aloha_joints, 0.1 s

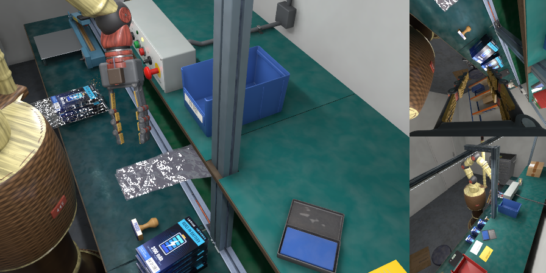R joints -48 -25 69 98 -40 57 156, 365 149 377, 29 -49 -82, 95 23 20, 50. Torso joints 391. Camera 750 -435 1044, -23 67 -71, 95 32 0
[-0.839, -0.430, 1.198, 1.713, -0.702, 0.993, 2.725, 0.38, 0.391]

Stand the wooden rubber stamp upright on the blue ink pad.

[-0.743, -0.395, 1.232, 1.703, -0.612, 0.877, 2.709, 0.38, 0.391]
